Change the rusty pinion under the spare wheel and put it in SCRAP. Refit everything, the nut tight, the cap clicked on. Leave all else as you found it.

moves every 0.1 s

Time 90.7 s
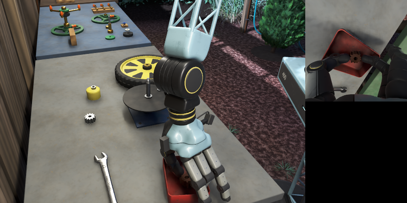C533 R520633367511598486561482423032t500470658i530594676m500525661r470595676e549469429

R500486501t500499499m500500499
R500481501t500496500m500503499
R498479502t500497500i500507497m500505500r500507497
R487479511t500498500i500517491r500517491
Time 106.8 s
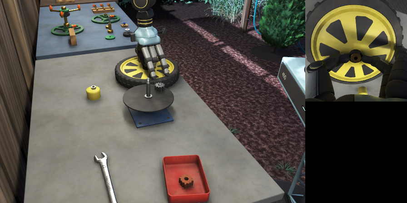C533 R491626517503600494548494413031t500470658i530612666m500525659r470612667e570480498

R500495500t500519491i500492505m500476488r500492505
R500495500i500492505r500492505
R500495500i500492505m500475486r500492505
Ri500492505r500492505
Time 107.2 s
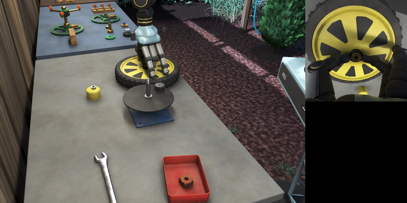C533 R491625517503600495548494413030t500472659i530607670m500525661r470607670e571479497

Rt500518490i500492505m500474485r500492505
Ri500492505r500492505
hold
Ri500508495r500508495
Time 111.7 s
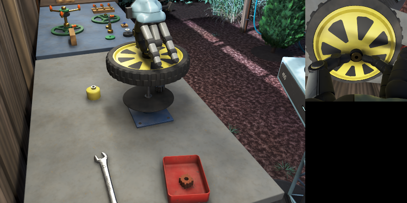C533 R493588459502600496548496412030t500473659i530624657m500526662r470626656e586452461

R502500467
R502500476
R501499487
hold
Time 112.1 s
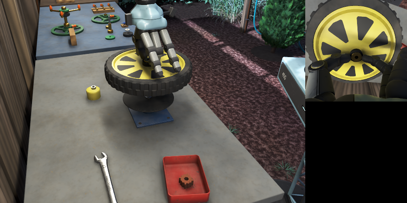C533 R494589449502600496548495412030t500473659i530624657m500526662r470626656e585452457

R500497500
hold
hold
hold
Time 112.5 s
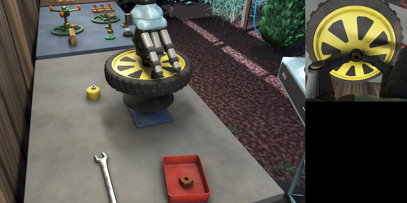C533 R494589448502600496548495413030t500473659i530624657m500526662r470626656e585452457

hold
R499500501499500500500
R499504503498500499500
R499507503
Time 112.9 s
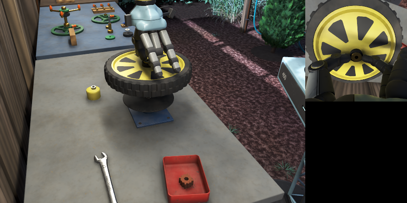C533 R494590449503600494548494413030t500473659i530624657m500526662r470626656e584452458

R500508501
R500508499
R500509500
R500509501
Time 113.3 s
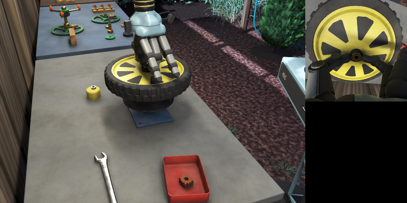C533 R493594449503600494548493413030t500473659i530624657m500526662r470626656e581454460

R501508500
hold
R501500500
hold
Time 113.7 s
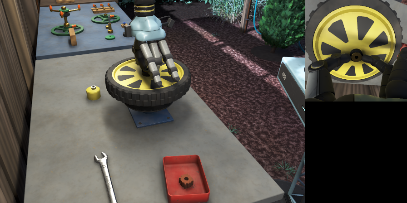C533 R493597449503600494548493413030t500473659i530624657m500526662r470626656e580455461

hold
hold
R500505500
R500513500
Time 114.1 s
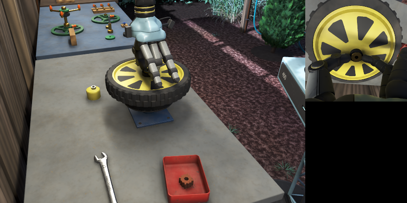C533 R494599449503600494548493413030t500473659i530624657m500526662r470626656e579455461

R500516500
R500513500
R501508499
R501506500
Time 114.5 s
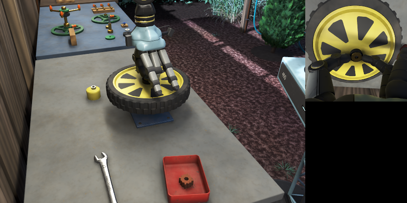C533 R493605449503600494548493413030t500473659i530624657m500526662r470626656e575458463

R501505500
R501505500
R500505500
R500505500
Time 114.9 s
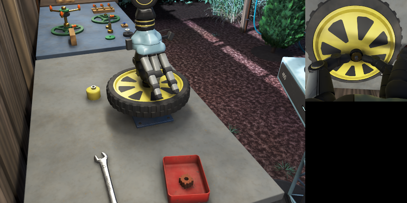C533 R493608449503600494548493413030t500473659i530624657m500526662r470626656e573459464

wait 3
R500501500t500509495i500501500m500485493
R501500500t500500501m500499500
R501499500t500499500m500501500
Rt500499500
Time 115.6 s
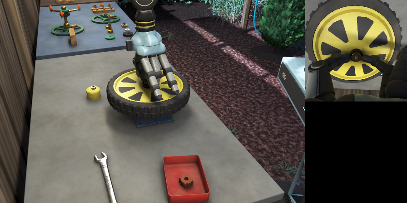C533 R494608449503600494548493413031t500472659i530625657m500526662r470626656e573459464

R500498500t500498500m500502500
R500497500t500498500m500502500
R500492500t500495500m500505500
R500487500t500494499m500505498r500499501
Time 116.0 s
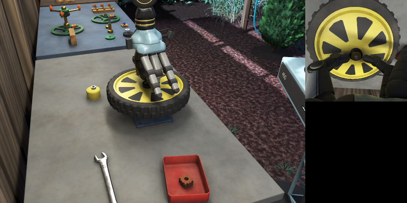C533 R494606449503600494548493413037t500470659i530625657m500530662r470626656e574459464

R500482500t500496499
R499480501m500501498
R492474504500503500500
R482470508501505500500
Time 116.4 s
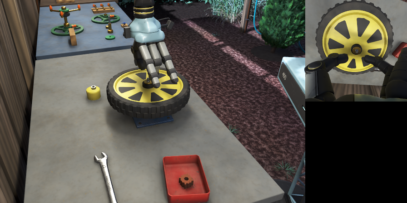C533 R492597450502600494546493411042t500467658i530625657m500532660r470625656e578456462

R467476514502508501500
R455488520502511501500
R447500524502513500500
R446508525502514500500
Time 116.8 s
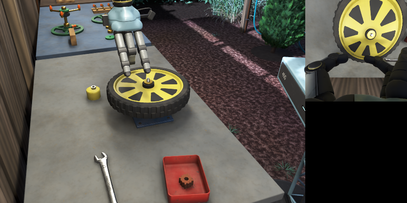C533 R474592459502600496532496405042t500466658i530625657m500532660r470625656e571460464

R448514523503513501500
R449518523503512501500
R450523523503510501500
R451528522502508501500
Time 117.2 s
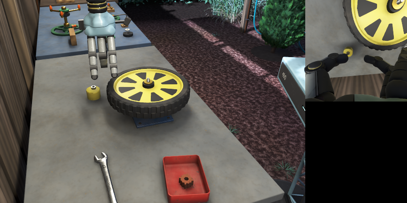C533 R453600468501600499516499401042t500466658i530625657m500532660r470625656e554473467

R457534519
R463539516
R478539511
R492535504
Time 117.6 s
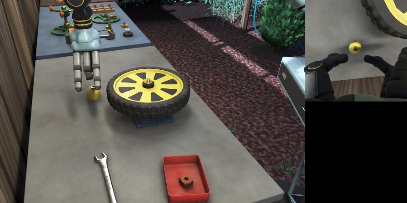C533 R440615474501600499514499401042t500466658i530625657m500532660r470625656e540488471

R501521499501500502500
hold
hold
hold
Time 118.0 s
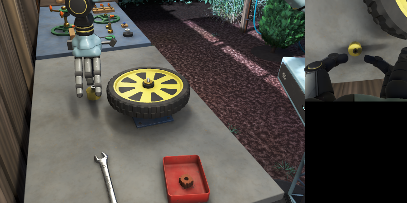C533 R441618474500600500514500401042t500466658i530625657m500532660r470625656e539490471

hold
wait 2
R500507501t500505500m500497500
R500514501t500506500m500495500
R501519500501500499500t500506500
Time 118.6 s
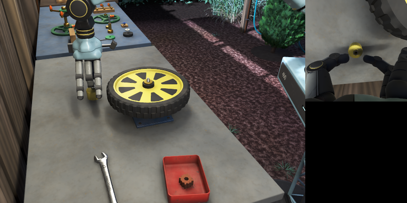C533 R441622474500600500514500401035t500470658i530625657m500529660r470625656e538491471

R501517500t500504500m500495500
R500513499500500500500t500499500m500498499r500499501
R500509501t500504498i500497502m500490496r500495504
R500505500t500501500i500500499m500498500r500499500
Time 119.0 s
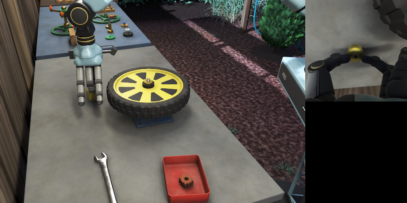C533 R441627474500600500514500401026t500473657i530623659m500522658r470623659e536494471

Rt500502499i500499500m500496499r500499500
Rt500507497i500495504m500490496r500496503
Rt500500501i500502499m500502501r500502499
Rt500499501i500502499r500502499
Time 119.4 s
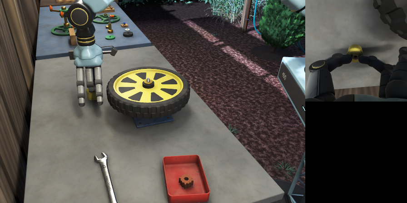C533 R441627474500600500514500401018t500476656i530623659m500518657r470622659e536494471

Rr500504497
Ri500501499r500501499
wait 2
Rt500505500m500497500
Rt500506500m500496500
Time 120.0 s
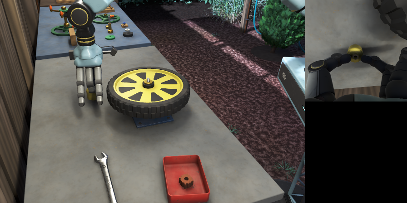C533 R441627474500600500514500401026t500474658i530625657m500523660r470624657e536494471

Rt500506500
Rt500504500m500496500
Rt500503500m500496500
Rm500496500
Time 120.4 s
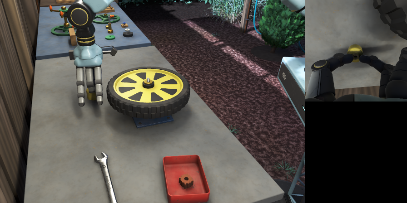C533 R441627474500600500514500401015t500480658i530625657m500518660r470624657e536494471

Rt500503500m500496501
Rt500503500m500496501
Rt500499500m500500501
Rt500501499i500498502m500497498r500499501
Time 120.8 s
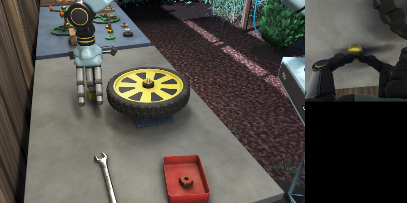C533 R441627474500600500514500401011t500482658i530625657m500516661r470624657e536494471

Rt500501498i500494505m500496497r500494505
Rt500503498i500493506m500495497r500493506
Rt500503499i500494505r500492506
Ri500493505m500495498r500492506
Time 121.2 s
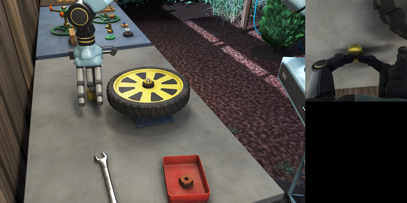C533 R441627474500600500514500401010t500481657i530619662m500515659r470618662e536494471

R500498500t500504499i500493505r500492506
R500495500t500504498i500492506m500494497r500492505
R500491500t500505498i500492505m500493497r500492505
R500487501i500492505m500492496r500492505
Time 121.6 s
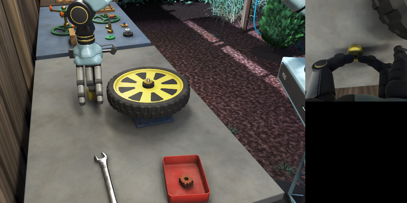C533 R441625474500600500514500401009t500482658i530610668m500515659r470608669e537493471

R499478501i500493504r500492505
R498463501t500506497i500492505m500491496r500492505
R503451498i500492504r500493504
R515446493
